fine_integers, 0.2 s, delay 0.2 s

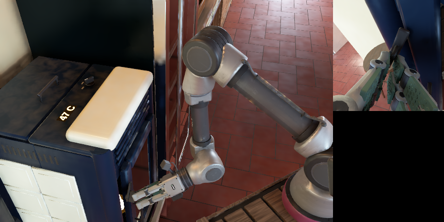R 567 338 789, 23 90 -36, 68 -41 -60, 9. Camera -23 567 1680, 67 -37 -64, -49 -87 0
56723,33773,78921,-19189,-6200,-7277,866

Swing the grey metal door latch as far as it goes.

57024,33662,78998,-19760,-9139,-8912,0
